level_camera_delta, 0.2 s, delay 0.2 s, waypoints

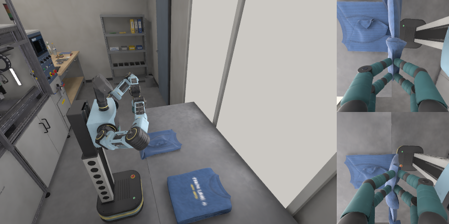R -185 714 848, 0 100 0, -96 -1 -28, 2, tips 19 -2 130, 19 16 131, -19 8 131, -19 -10 130. L -242 714 1043, 0 100 0, -96 0 -28, 1, tips 19 9 130, 19 -8 131, -19 -8 131, -19 9 131. Base. Camera 1810, 0 56 83, 100 -1 0

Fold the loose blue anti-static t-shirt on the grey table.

R498499500500501500498t500525482i500460473m500460468r500538471 L498500500500500500499t500472482i500539470m500539469r500462470
